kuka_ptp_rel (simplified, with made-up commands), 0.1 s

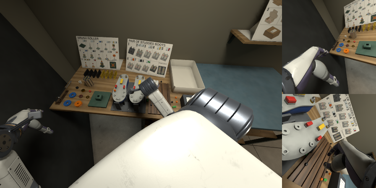R joints -7 13 1 137 -25 -110 22, 358 -363 140, -20 -26 -94, 78 -63 1, 14, tips 15 27 125, 15 67 126, 6 44 74, -10 40 66, -21 39 60. L joints 19 18 -10 135 12 -102 28, 497 197 253, 18 -9 -98, -98 -8 -18, 96, tips 15 12 123, 21 -106 124, 4 -106 125, -13 -107 122, -28 -104 102. Torso joints 818. Base. Head -40 54. Camera 106 -47 672, 45 -37 -81, -64 -77 0

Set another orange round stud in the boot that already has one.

R: PTP_REL {A1 -4.34, A2 -0.50, A3 3.02, A4 0.33, A5 0.89, A6 2.77, A7 1.63}
R: GRIP(13.7)
L: PTP_REL {A1 0.03, A2 -0.01, A3 -0.04, A4 -0.05, A5 -0.03, A6 0.01, A7 0.00}
